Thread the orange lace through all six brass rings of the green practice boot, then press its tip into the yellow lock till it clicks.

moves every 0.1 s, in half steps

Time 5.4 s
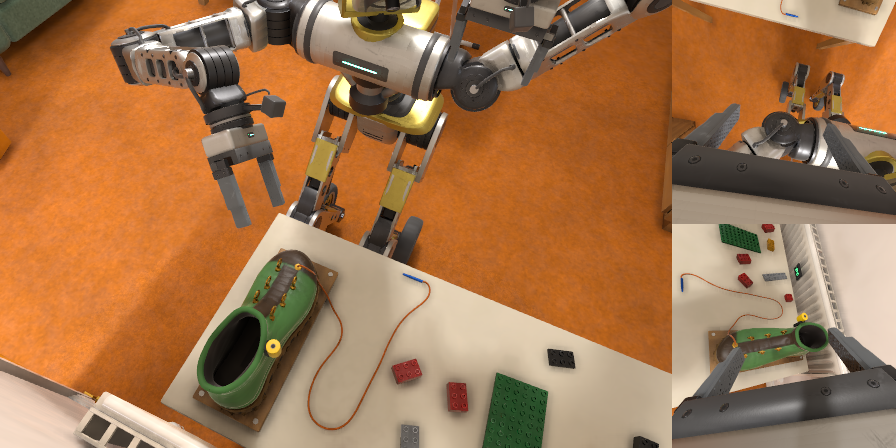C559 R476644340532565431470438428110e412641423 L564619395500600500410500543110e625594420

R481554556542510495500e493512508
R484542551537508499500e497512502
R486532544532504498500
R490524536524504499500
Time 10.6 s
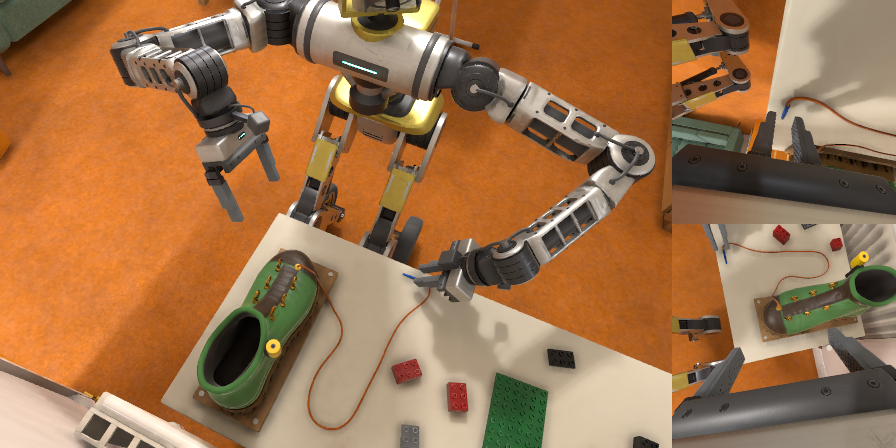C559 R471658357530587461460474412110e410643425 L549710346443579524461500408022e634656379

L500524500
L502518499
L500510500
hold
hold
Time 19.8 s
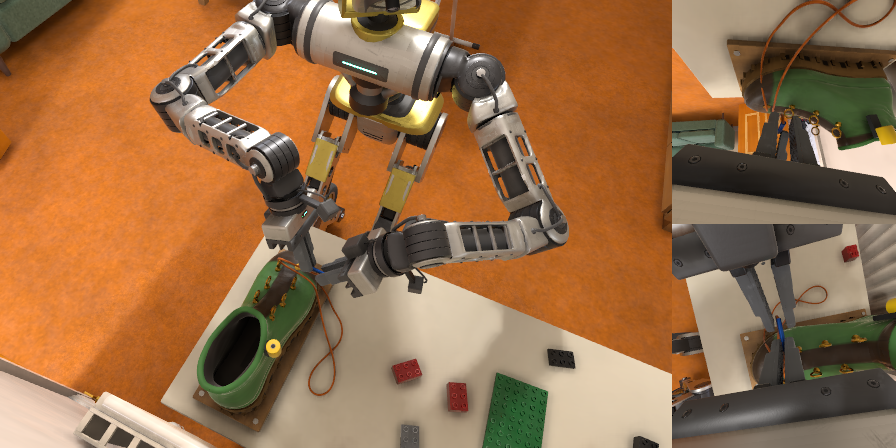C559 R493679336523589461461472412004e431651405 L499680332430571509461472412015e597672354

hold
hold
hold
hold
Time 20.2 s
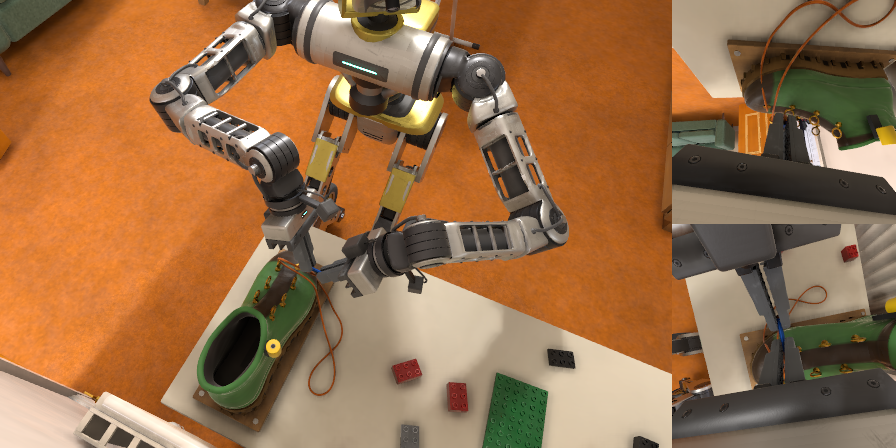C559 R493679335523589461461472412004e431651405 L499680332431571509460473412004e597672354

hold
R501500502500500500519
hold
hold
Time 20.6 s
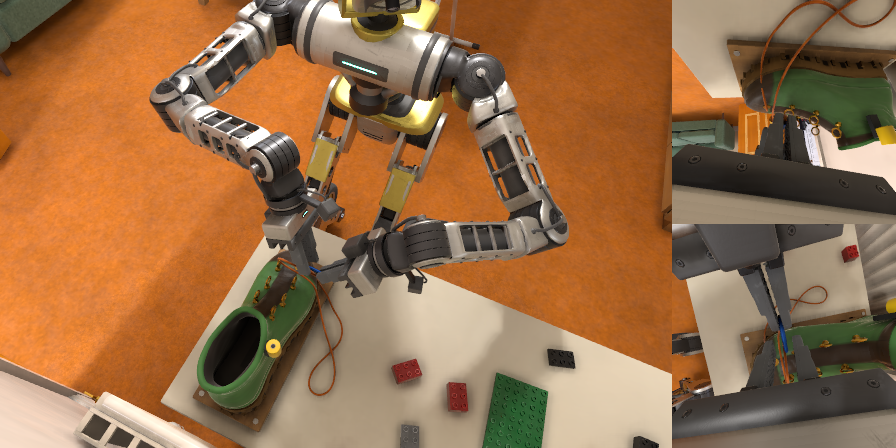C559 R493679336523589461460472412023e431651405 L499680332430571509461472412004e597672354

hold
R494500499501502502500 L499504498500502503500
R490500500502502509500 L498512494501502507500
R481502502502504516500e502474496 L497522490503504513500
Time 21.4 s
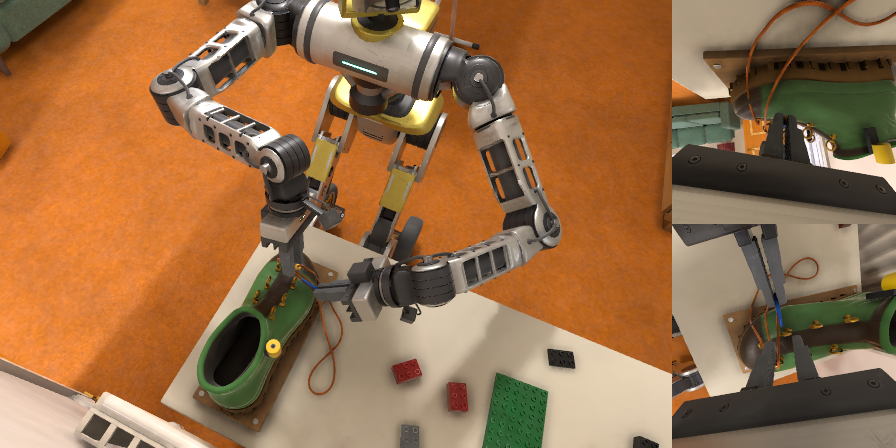C559 R486681336503593464461468414023e433645404 L497688328419557516460468414004e598680358

R483512498503506513500 L496528485504504518500
R489506499501502507500 L498514491500502510500
L499506496
hold
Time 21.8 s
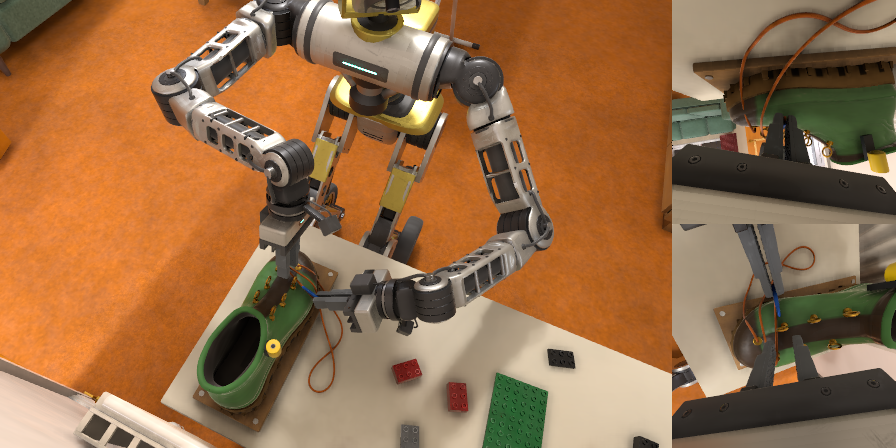C559 R483682336496593464461466414023e434645403 L497692326415549518462465414004e597684360

L500500500
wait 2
R500502500500500500492 L495498504
R500504500 L489496506
R502506499 L488494507
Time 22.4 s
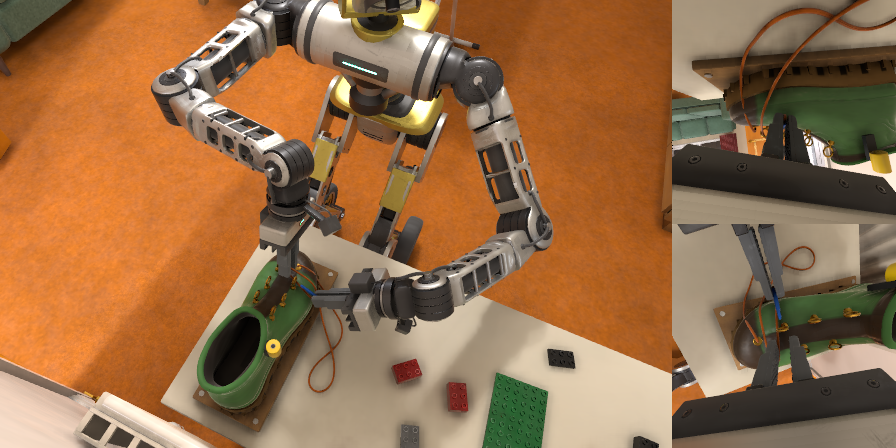C559 R483683336496593464462466414015e434645403 L496692326415550518462466414004e597684360

R500506497 L488494507500500497500
R500506497 L486494508
R500508497 L483494511500500500500
R502508496 L482494512
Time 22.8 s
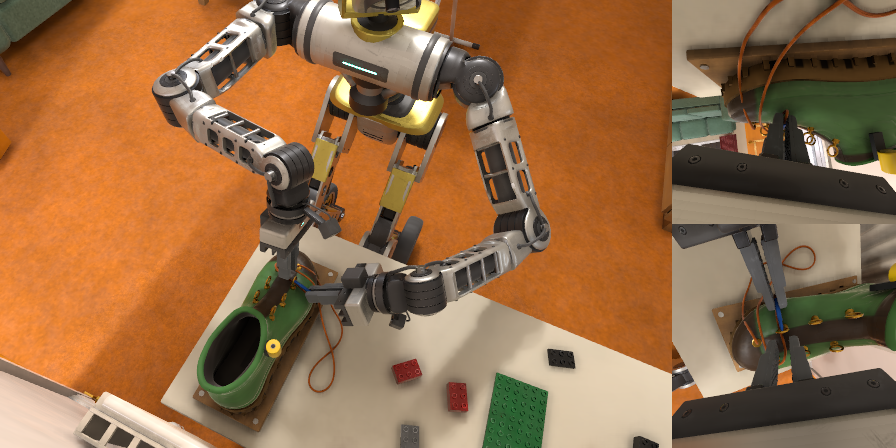C559 R483684335496593464461466414015e434646403 L493691328416551518461466414004e595684359

R502510496 L480492511
R500510497 L480492511
R500508497 L485494510
L491496507
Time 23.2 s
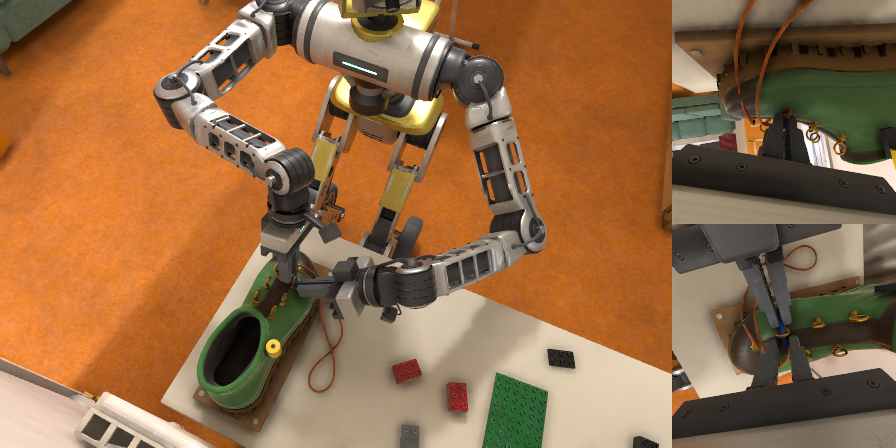C559 R484686334496593464461466414015e434647403 L489689330416550518461466414004e593684358

hold
R500500500
hold
R500500500501502502484
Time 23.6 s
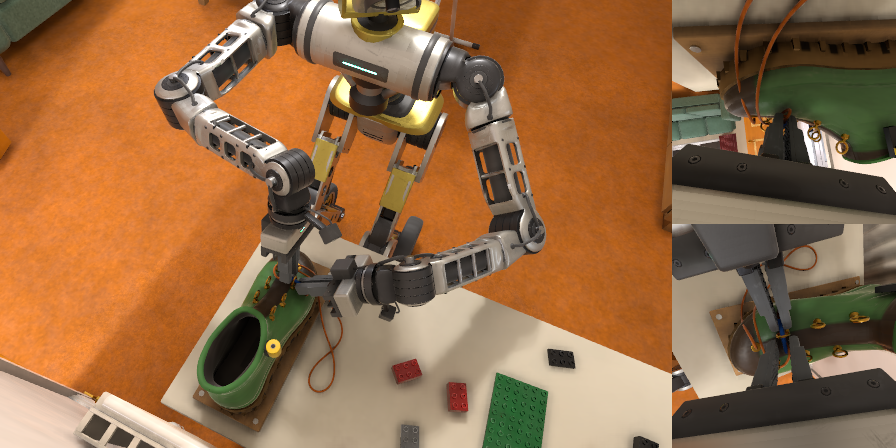C559 R484686334496593464461466414015e434647403 L489689331416550518461466414004e593684358

hold
hold
L499502498
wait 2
L499502498500500500511
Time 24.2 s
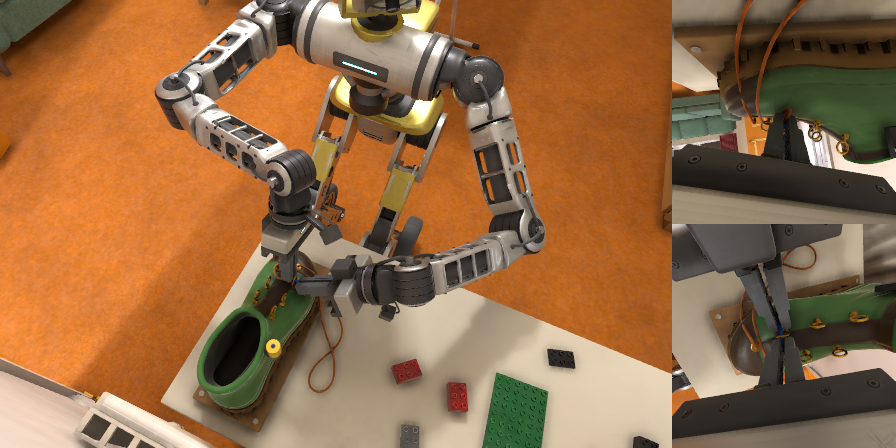C559 R484686334495593465461466415004e435646403 L489689331416550518461466414004e593684358

hold
hold
hold
R494498502 L502500499
R486494508 L507498499
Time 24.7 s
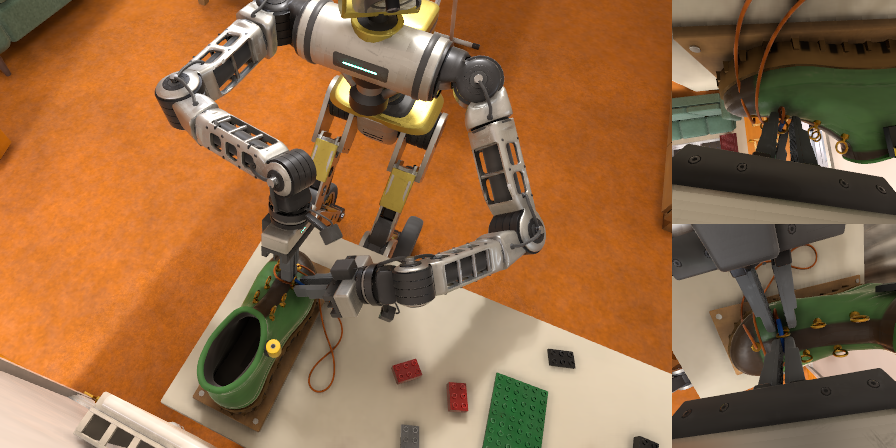C559 R483686334495594465461466414004e435646403 L489689331415550518461466414015e593684358

R477492513 L512496498
R474490516501500502500 L513492497
R471490515 L513490497
R474490516 L513488497
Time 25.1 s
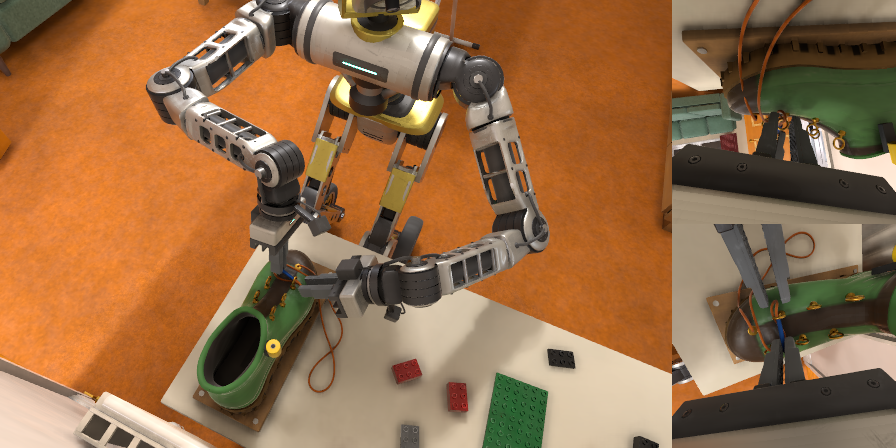C559 R478684337494594465461466414004e430646406 L491687330416550518461466414015e594683358

R480490511500500497500 L507488499498498494500
R490490500497496490500 L497484500496496488500
R500490490492492481500 L488480502492494481500
R506490485490490475500 L481476502490492475500
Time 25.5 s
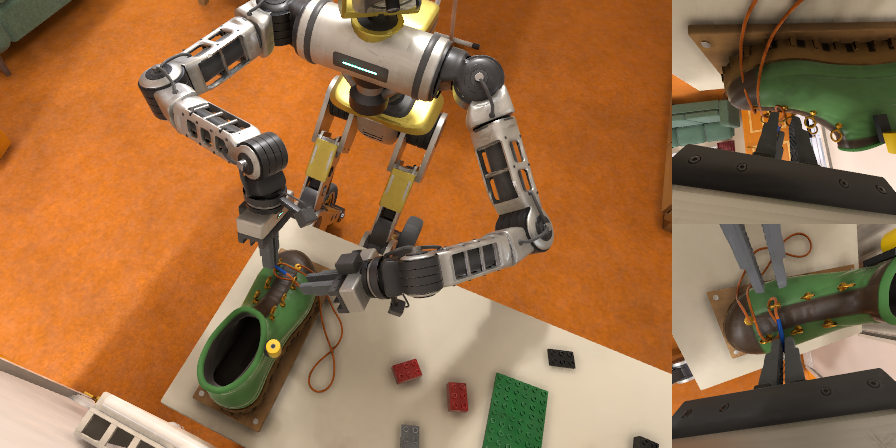C559 R476682338500593464461467414004e426647409 L492685330418556515461466414015e594679356

R508486484488490472500 L478472502489490473500
R508486484488490472500 L480470501488488472500
R508486484489490473500 L483472501489488473500
R504488486491492476500 L484476500491490476500
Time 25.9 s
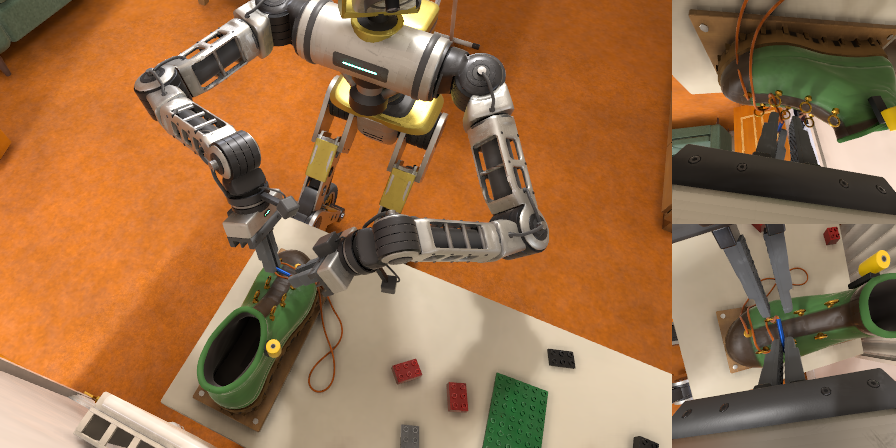C559 R477679334524587456461467414004e422652413 L487678330432573503461467414015e586670350

R503492490494494482500 L484488500495494484500
L483504501497498492500
L487512500
hold
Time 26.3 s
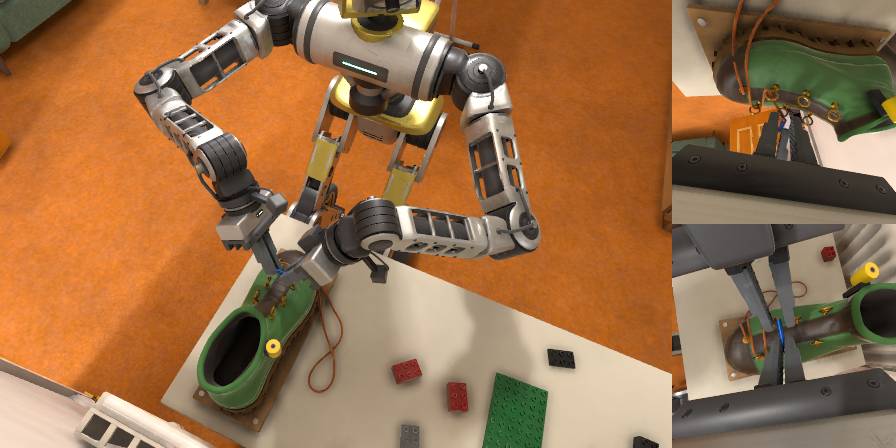C559 R478678333532583454461468414004e420655414 L484678330438578499461468414015e580667348

L500502500
hold
hold
L500500500500500500484
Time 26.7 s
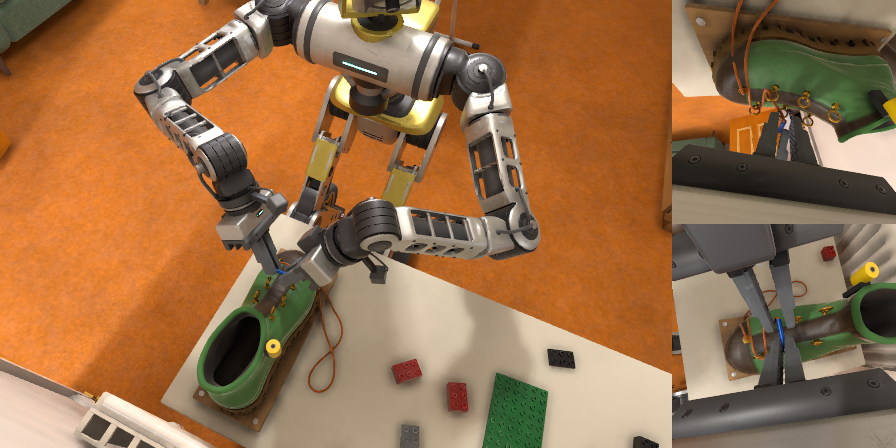C559 R478678333531583454461468414004e420655414 L484678330438578499461467414015e580667348

hold
hold
hold
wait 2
R500500500500500500519
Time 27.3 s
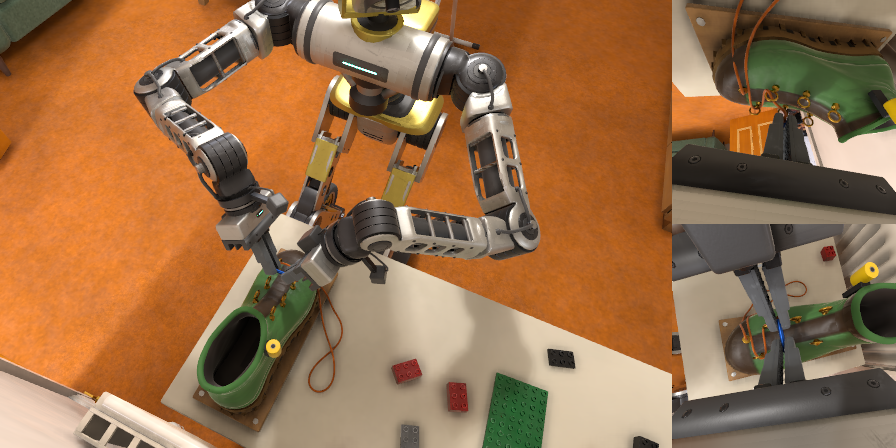C559 R478678333531583454461468414004e420654414 L484678330438578499461468414004e580667348

hold
hold
hold
R498500501499498496500 L500500500499498498500
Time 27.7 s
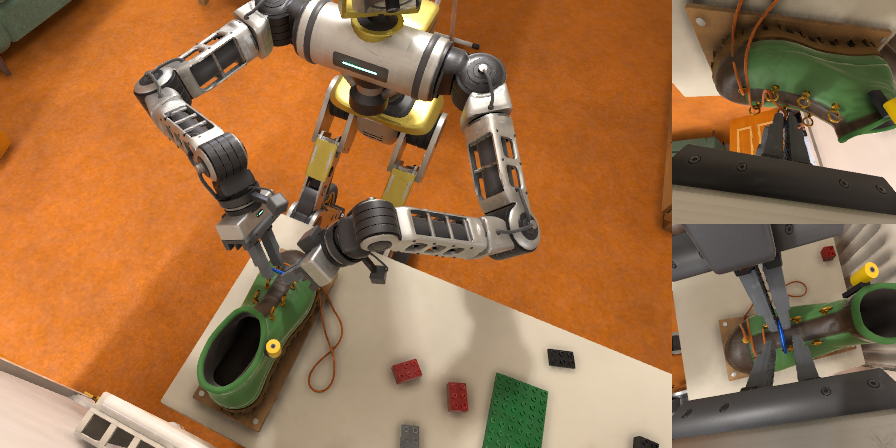C559 R478678333532583454461468414023e420654414 L484678330438578499461467414004e580667348

R494500502497496492500 L499502498498498494500
R488500504494496487500 L500504497496496488500
R484502505492494481500e477522529 L502508496495494484500
R482508506490490475500e473534540 L502510496491492479500
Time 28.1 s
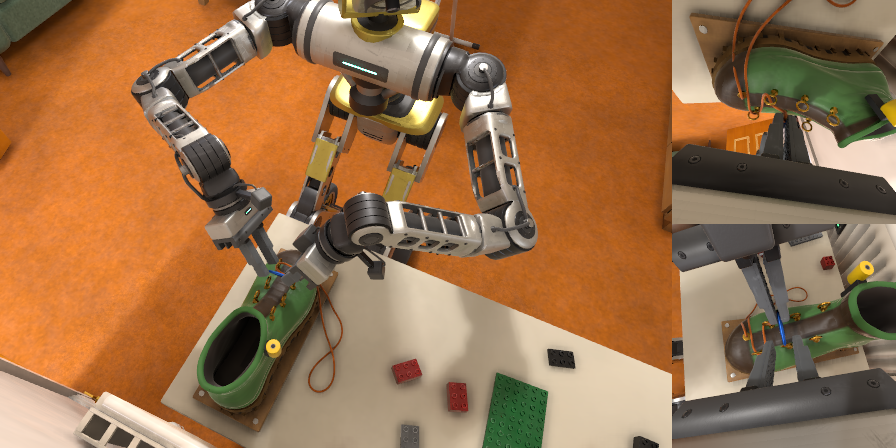C559 R475678334543577452461468414023e417658418 L484679330446584494461468414004e578665347

R479512506489490473500e477544541 L502510496490492475500
R477518503489490473500e481544541 L502510496490492475500
R477524500491492476500 L502510496490490475500
R480526498494494482500 L502508496491492479500
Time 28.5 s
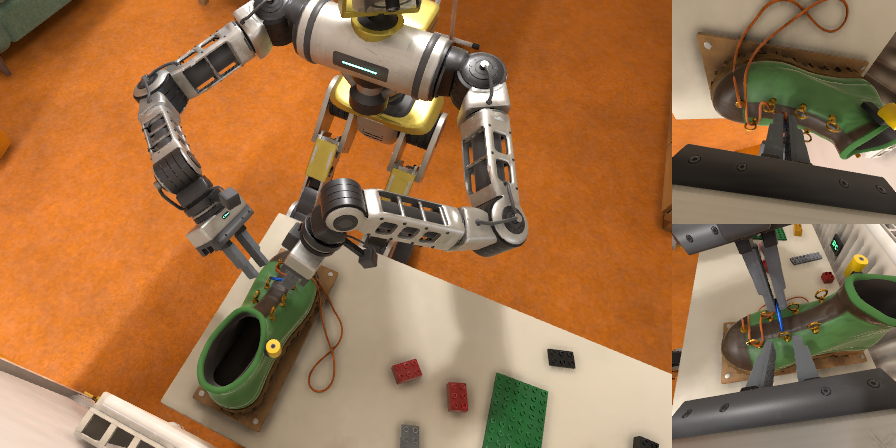C559 R470683335559564451461469413023e413667426 L484681329463591484461469413004e572660346

R489520499494496487500 L503506498493494485500
R494510499497498492500 L503502498497496492500
R497504500
L500500500
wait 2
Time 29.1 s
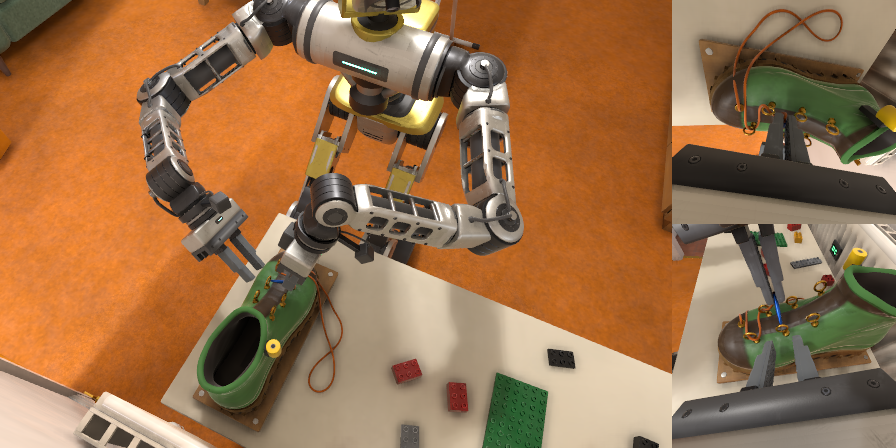C559 R469685335563560450460469414023e413670428 L485682328468593481461469413004e569658346

hold
R506504498500500500492 L496502501499500496500
R511506494 L490504503
R511508491 L481508505499500496500
R511506491 L477510506
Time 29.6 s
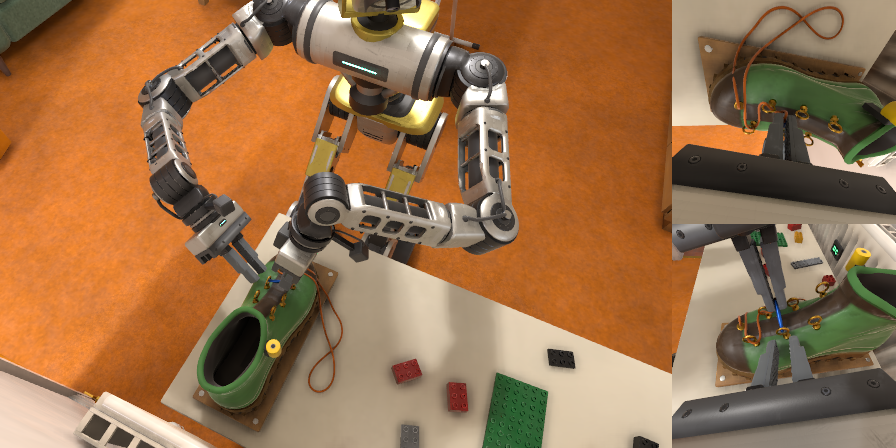C559 R471686334563560450460469413015e414671427 L483683329470593481460470413004e566657346

R509508493500498500500 L475512507
R508508494 L478510507
L487506506
L496502501
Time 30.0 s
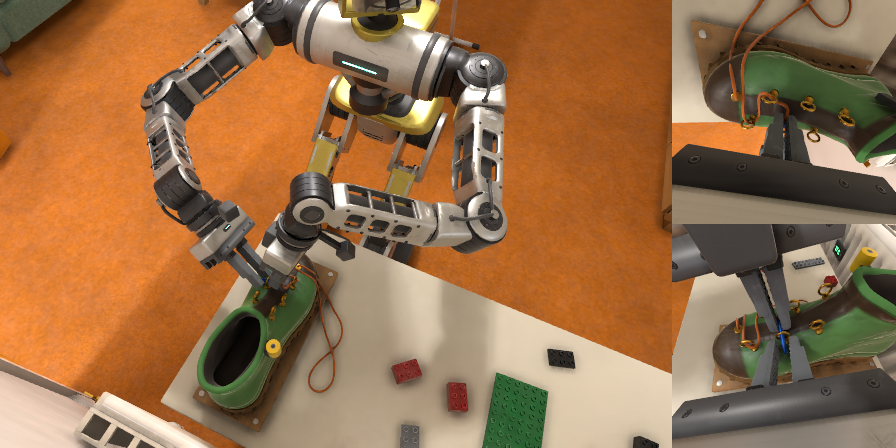C559 R473687332563560451461469413015e415671426 L478685330470594481460470413004e562658347

hold
hold
R500500500500500500484 L500500500
hold
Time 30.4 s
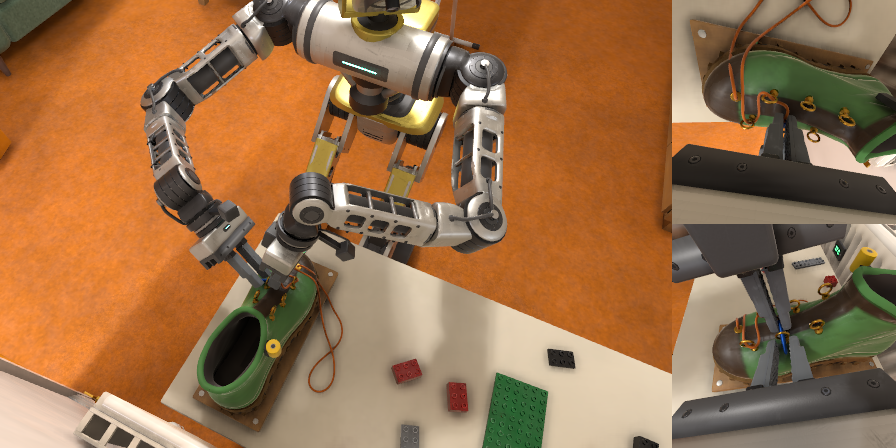C559 R472687332563560451461469413015e415671426 L478685330470594481460470413004e562658346

hold
hold
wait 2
L500500500500500500511
hold
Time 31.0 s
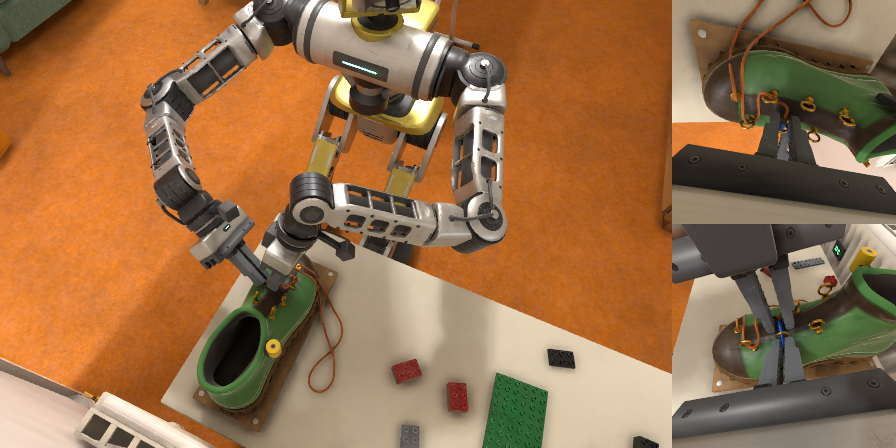C559 R472687332563560451461469413004e415671426 L478685330470593481460469413015e562658347

hold
hold
R494502502 L501496502
R484506505 L502490503
R473512508 L504486502
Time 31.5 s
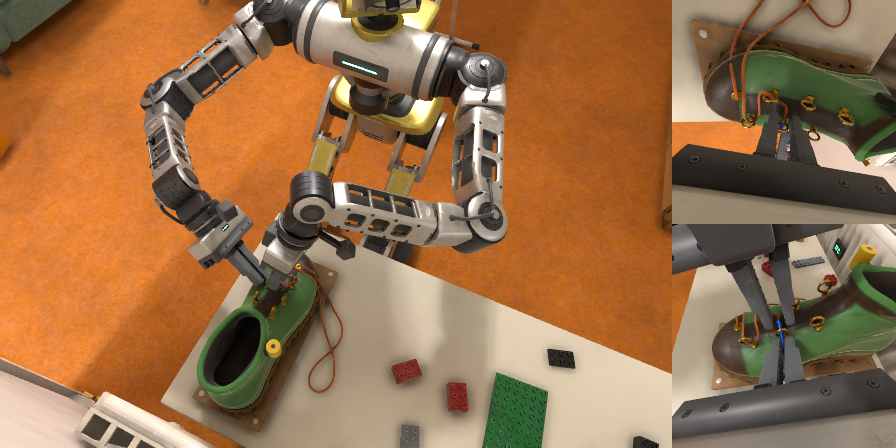C559 R471688333563560451461469413004e415672427 L478684331470593481460469413015e562657346

R469514509501502502500 L505484503
R469510509 L510482503501500502500
R470502511501502504500 L514482499502502506500
R470492514500502510500 L523482494503506513500
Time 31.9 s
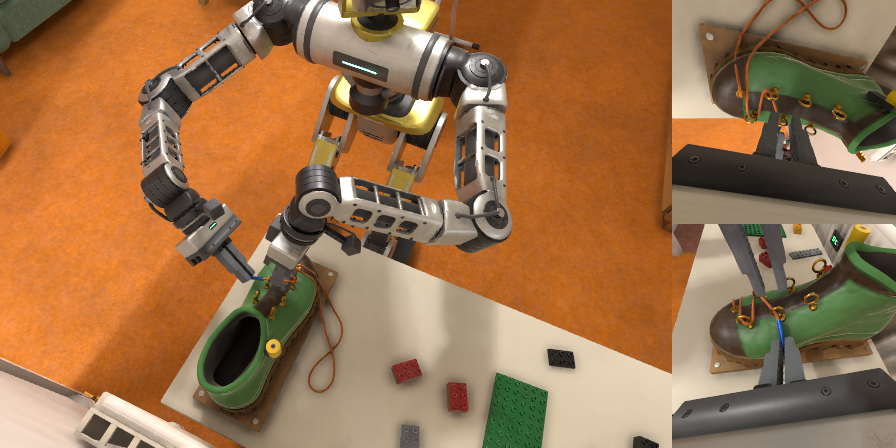C559 R465690335561561450461469413004e413672430 L480680331468593481461469413015e564656346

R469476519501504514500 L535482490505508522500
R470464524502506516500 L546480484508510529500
R467460526504508518500 L552480482509512534500
R464458526503508520500 L553478481509514534500
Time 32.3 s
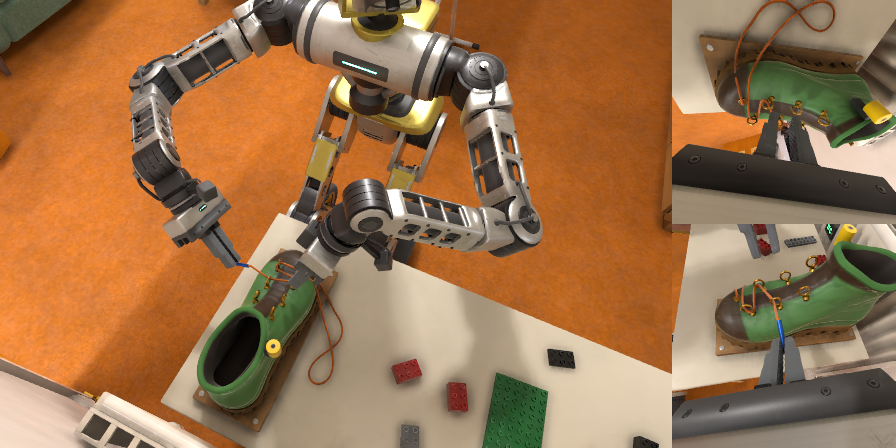C559 R458683340552569449461466415004e408666434 L489676328449586489461466415015e581661347

R464456526503506520500 L553476481509514534500
R481460518503506520500 L550478483508512532500
R508466504505508522500 L543484484508510529500
R543478486506508521500e518462455 L528492488506508521500
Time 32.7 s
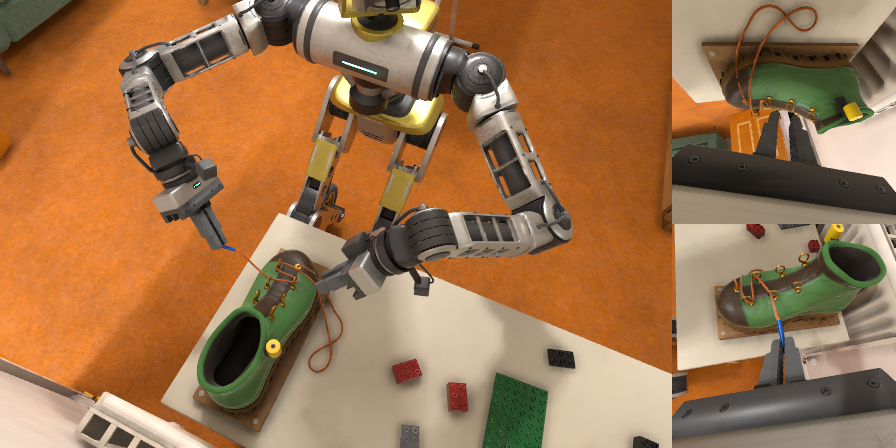C559 R454675343538577448462462416004e407659433 L500671324430572499462461416015e596666352

R569494471505506516500e533470438 L508502494503504510500
R583506460504506512500e548478426 L494508499
R588508456503506510500 L490510500
R587506459503504510500 L490510500
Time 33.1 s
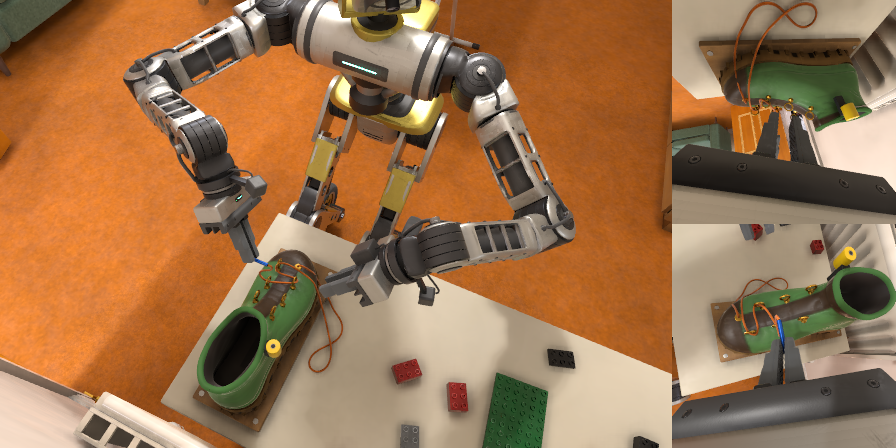C559 R471674336527582450462461416004e416653418 L500672323427568501462461416015e597668353

R587506459503504510500 L490510500
R580506462503504510500 L489510499
R568506469503504508500 L489510499
R545502480502502506500 L486512501
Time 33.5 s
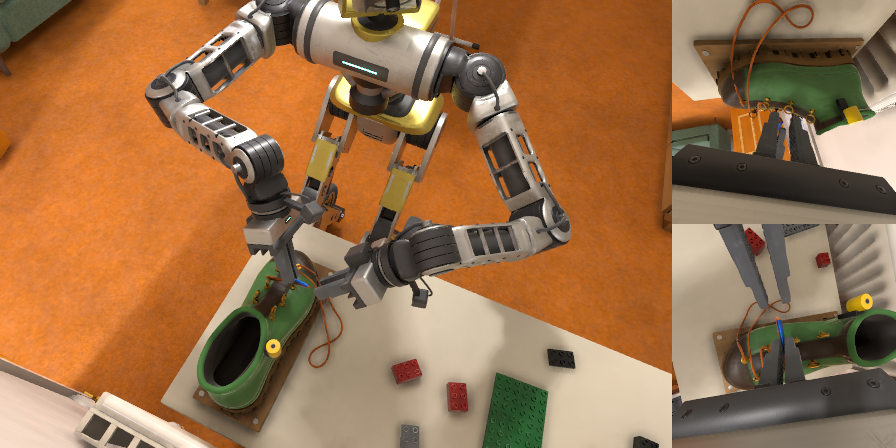C559 R486676328520585452462461416004e430650406 L498674323427568501462461416015e596669352

R523500490 L483516501
L486514501
L493508501
hold
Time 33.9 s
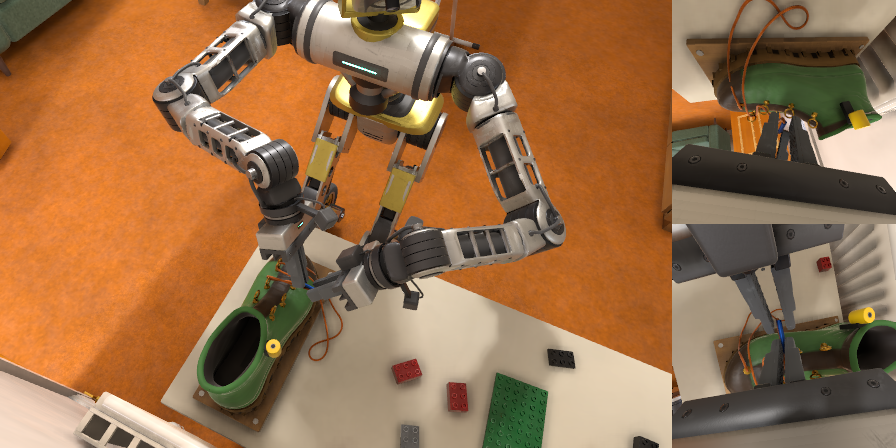C559 R490676326518586452463461416004e433649404 L495677323427568501462461416015e594670352

hold
hold
L500498500500500500484
hold
hold
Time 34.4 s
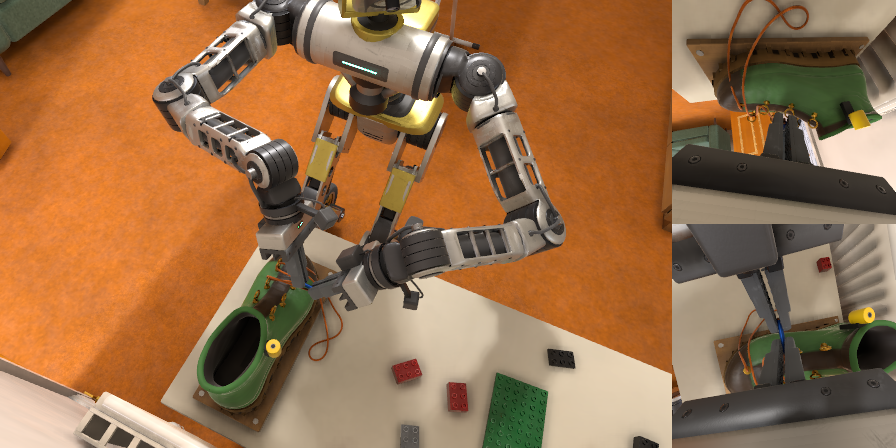C559 R490676326518586452463461416004e433649404 L495677323427568501462461416005e594670352

hold
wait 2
R500502500500502500519 L500500500
hold
R500500500500500500500
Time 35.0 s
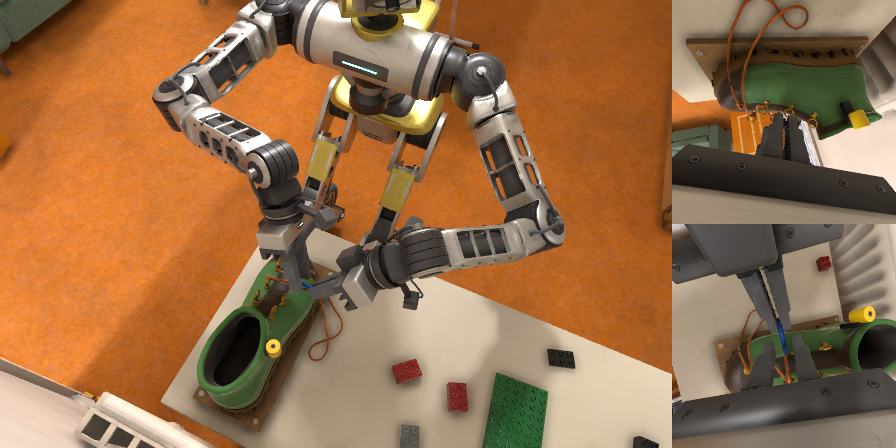C559 R490676326518586452462461416023e433649404 L495677323427568501462461416004e594670352

hold
R496500501500500503500 L499504498501502502500
R488500502501504507500 L497510492502504506500
R480502501503508513500 L496520485503506513500
R473502501503510520500 L494530479503508520500
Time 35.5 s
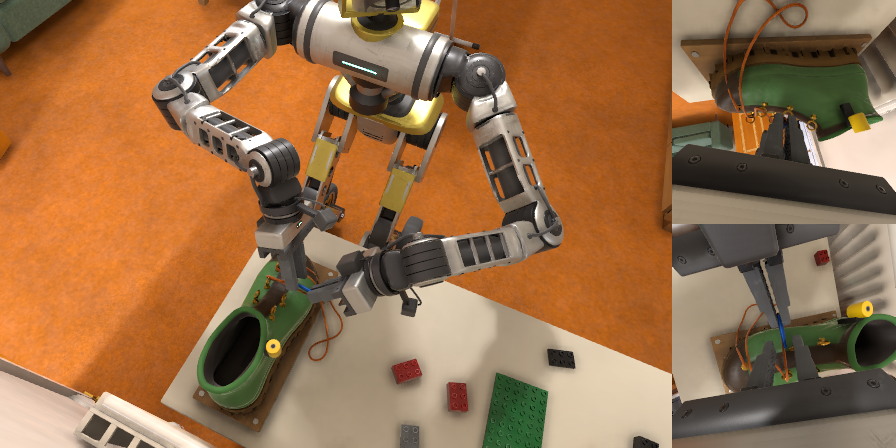C559 R488676327512587452462460417023e433648404 L495679322424565504462460417004e594672353

R467506501504510525500 L491534476503510523500
R468512498503510523500 L492536473503510523500
R473514498502508519500 L493532475502508522500
R480514498503506513500 L494526482501506517500
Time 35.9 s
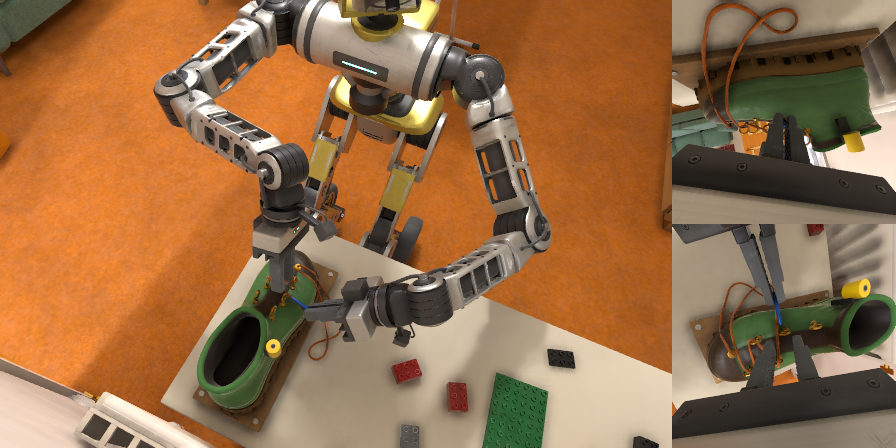C559 R481678326495589454463455419023e435645403 L493687317415551511463456418004e592679355

R489508499501504507500 L497514490500504510500
L499506496501502504500
hold
hold
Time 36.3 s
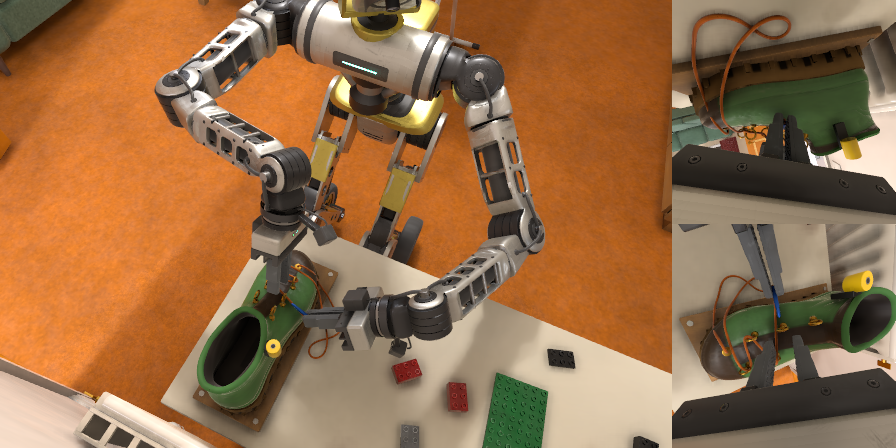C559 R480679326491588454463454419023e436645402 L492688315413547513463454419004e591681356

hold
R499502498500500500492 L497498502
R500504497 L491496505500500497500
R500504497 L488494507
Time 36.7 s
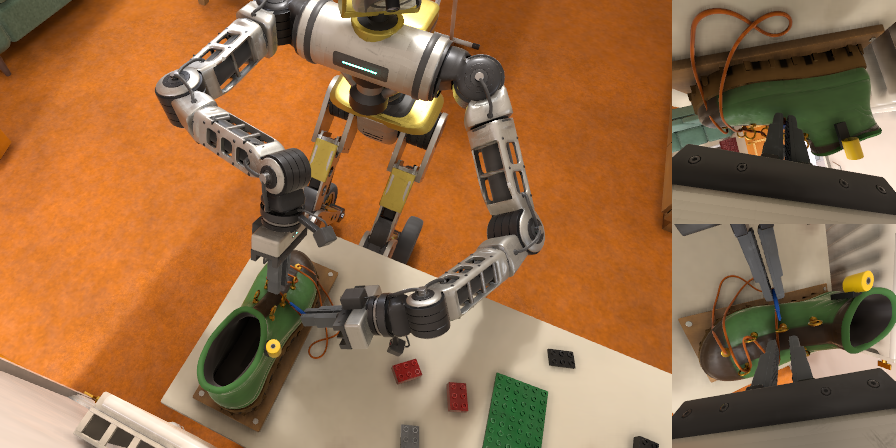C559 R480680326491588454463454419015e436645402 L491688316413548513463455419004e591681356

R500504497 L486494508
R500506497 L485494510500498500500
R500508497 L483494511
R501508494 L482492512
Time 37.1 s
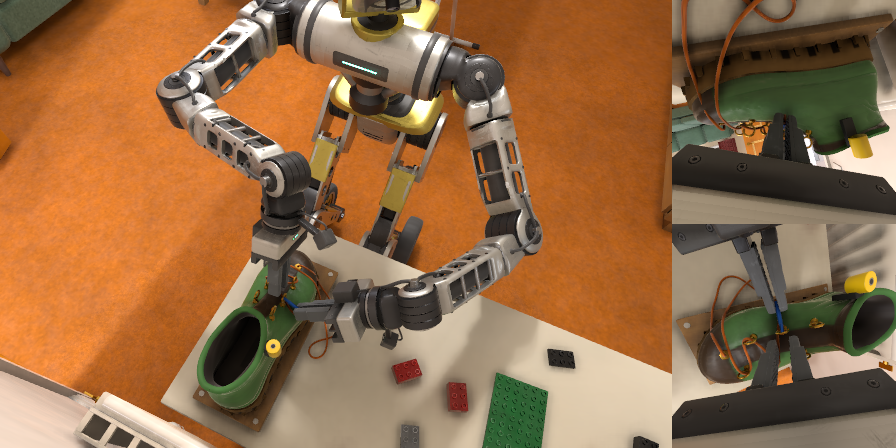C559 R480681325491588454463454419015e436645402 L488687318413548512464455418004e589681355

R501508494 L482492512
R501508494 L483494511
R500506497 L485494510
R500504497 L491496507
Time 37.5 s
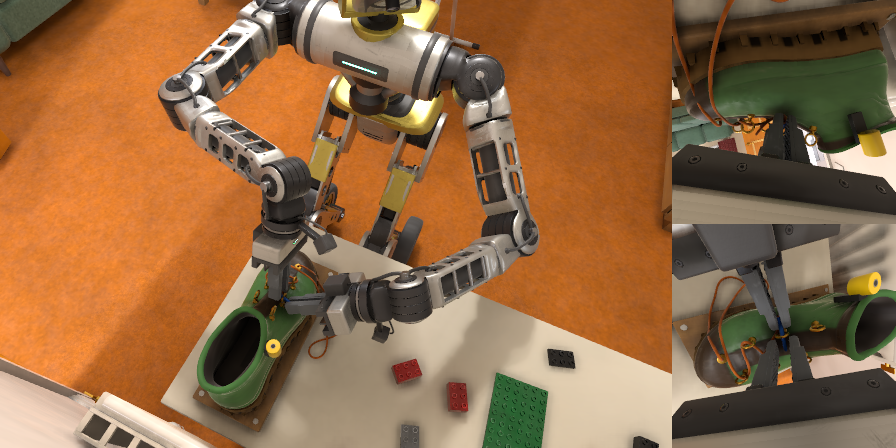C559 R480682324491589454463454419015e437646402 L485685320413548512464455418004e588681355

hold
R500500500
hold
R498500501500500500484
hold
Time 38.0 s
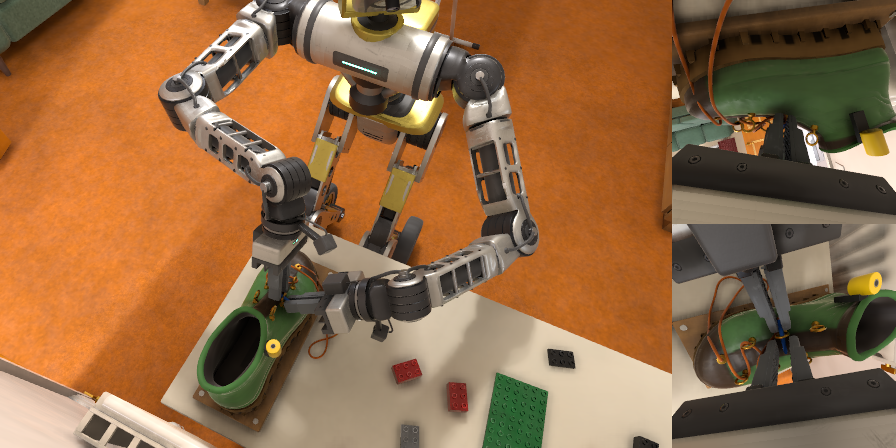C559 R480683324491588454463454419005e437646402 L484685321413548513463455418004e587681355

R500500500
hold
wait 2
L500500500500500500511
hold
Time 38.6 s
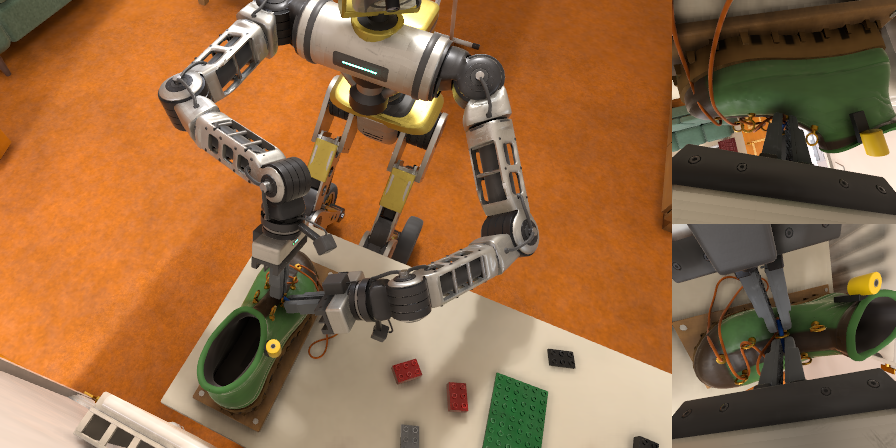C559 R480683324491588454463454419004e437646402 L484685321413548513463455418016e587681355

hold
hold
R495498504 L502498499
R486494508 L507496499
R478492515501500502500e480490511 L512494498e506500501
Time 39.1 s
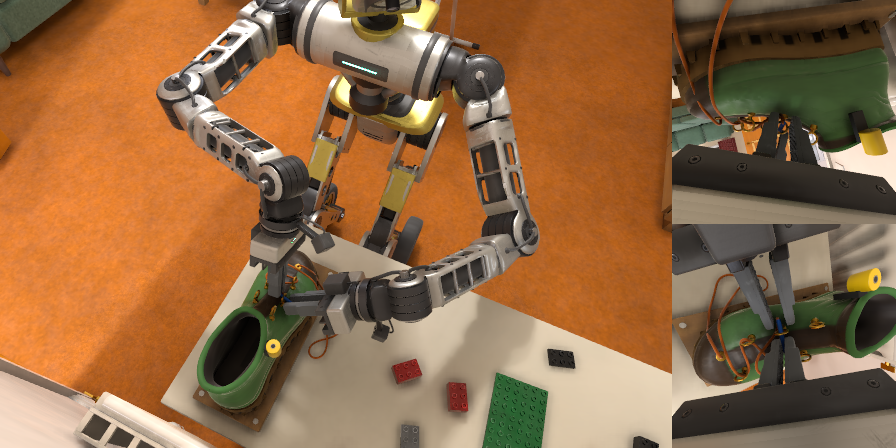C559 R478682325491588454463454419004e435646402 L485685320413548513463455418015e588680355

R475490517e477488513 L514494499e507502502
R475490517 L513492497
R474490516 L513490497
R482490512498498497500 L508488501496498495500
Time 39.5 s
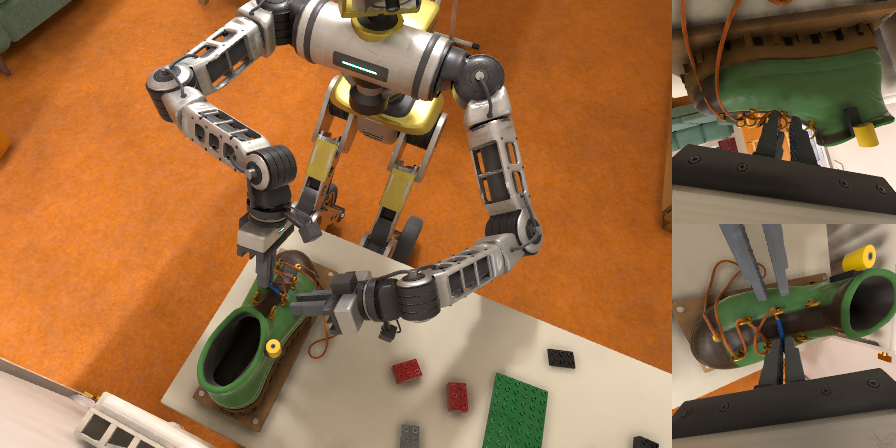C559 R473680329490589455463455419004e430644406 L488683320413548512464455418015e589680355

R492490503494494489500 L499484506493494491500
R502490496489490483500 L491480507489490483500
R508488491485486478500 L486474508485486478500
R510486490484484477500 L483470511484484477500
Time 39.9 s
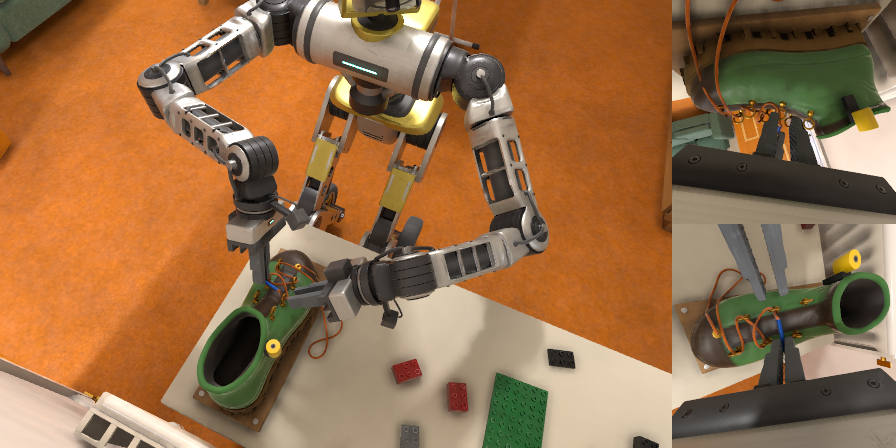C559 R473678328503585448464453420004e425647410 L487679321419558503464453420015e589675353

R510484490483484475500 L483470511484484477500
R508484491484484477500 L485472510484486477500
R507486492487488480500 L488476507485488481500
R505490493490492487500 L488488504490492487500
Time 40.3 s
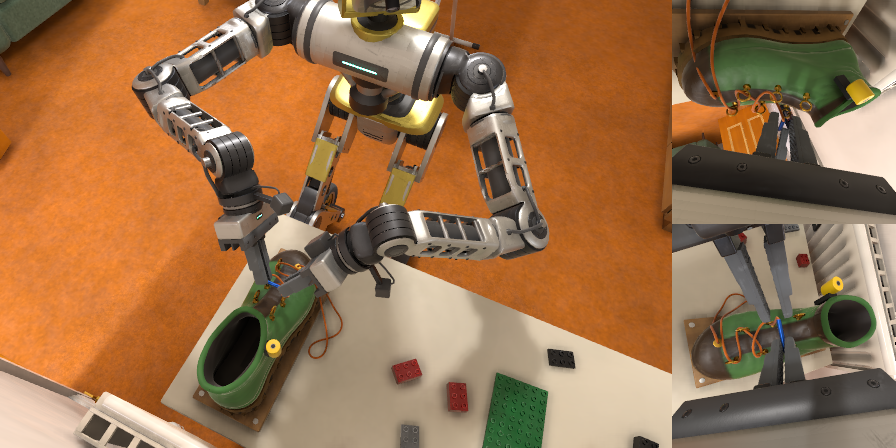C559 R475674326523577440465449421004e420653414 L483673323429569487464449422015e584667349

R503496498495496494500 L484504500
R502498499498498497500 L484510500
L492506499500500500500
hold
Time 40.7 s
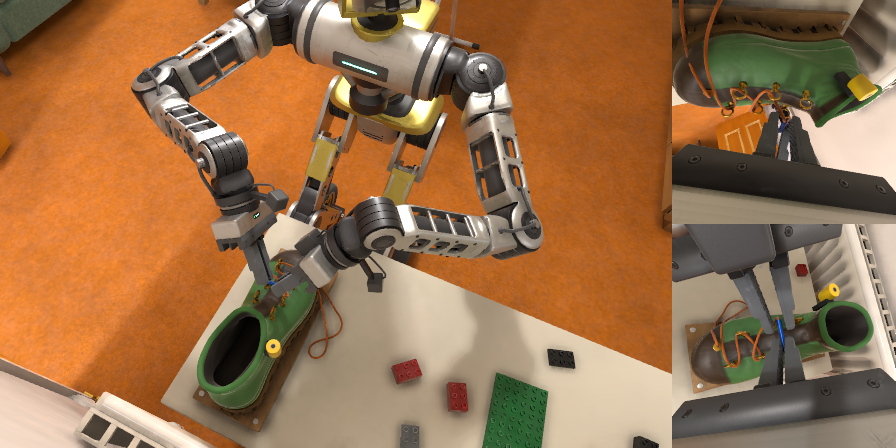C559 R475674326526575439465449422004e419654415 L481674323431571485465449422015e581666348

hold
L500500500500500500484
hold
hold
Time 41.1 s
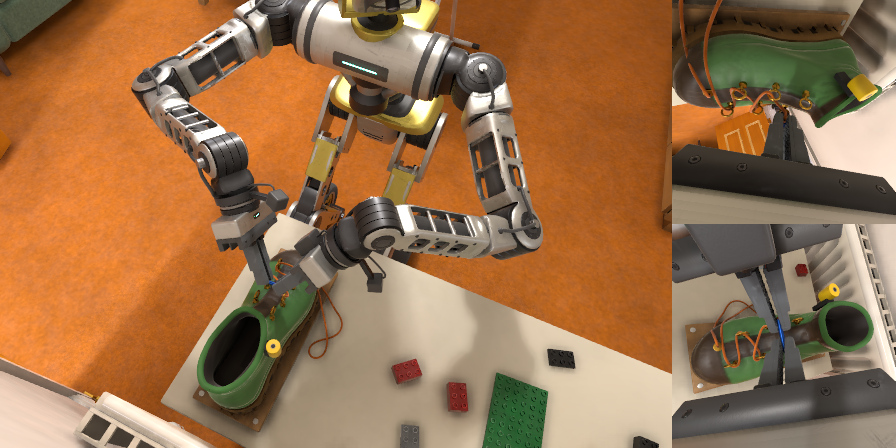C559 R475674326526575439465449422004e419654415 L481674323431571484465449422004e581666348

hold
hold
hold
R500500500500500500519
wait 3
